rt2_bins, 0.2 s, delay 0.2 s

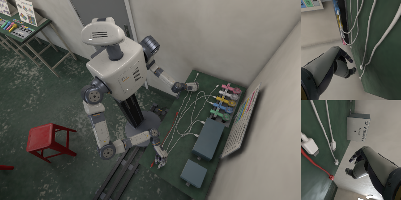R 492 -215 61, 27 -77 -57, 95 30 6, 12, tips 15 27 124, 15 66 125, 6 43 74, -10 40 66, -21 39 60. L 292 492 43, -20 83 -53, -96 -26 -5, 9, tips 15 -29 124, 15 -64 125, 6 -43 74, -10 -40 66, -21 -39 60. Base. Camera 647 -280 1214, -41 30 -86, 73 68 -11

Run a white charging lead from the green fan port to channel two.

0 128 128 118 127 128 129 222 128 128 128 128 128 128 128 128 128 128 128 128 128 128 128 128 128 122 128 128 128 230 128 128 128 128 128 128 128 128 128 128 128 128 128 128 128 128 128 128
